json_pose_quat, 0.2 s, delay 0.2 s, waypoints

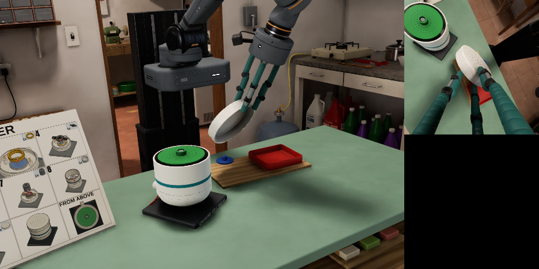R 543 -20 227, -33 -24 -91, -88 -26 39, 44. Camera 1381 -589 499, -84 43 -33, 47 88 -6
{"arm": {"position": [0.543, -0.020, 0.227], "rotation": [0.198, 0.792, -0.574, -0.068], "gripper": 0.044}}

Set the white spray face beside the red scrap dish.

{"arm": {"position": [0.520, 0.051, 0.171], "rotation": [0.117, 0.576, -0.766, -0.259], "gripper": 0.034}}
